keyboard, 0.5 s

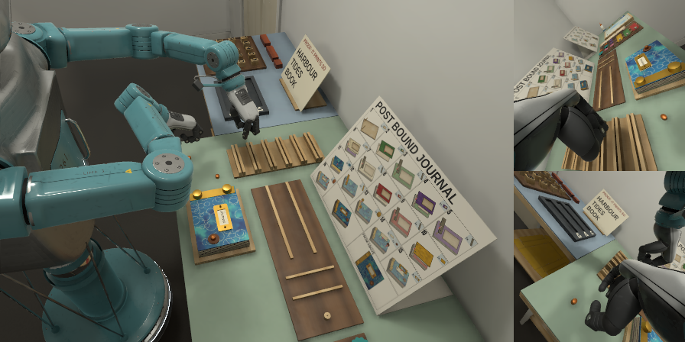R -202 707 735, 0 100 -1, 91 1 41, 11, tips 18 28 106, 18 65 108, 6 43 74. L -29 668 737, 0 100 0, -68 0 74, 0, tips 21 -44 80, 18 -48 125, 6 -44 75. Base. Camera 781, 0 74 67, 100 -1 0

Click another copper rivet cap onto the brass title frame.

R> a2 f37 w6
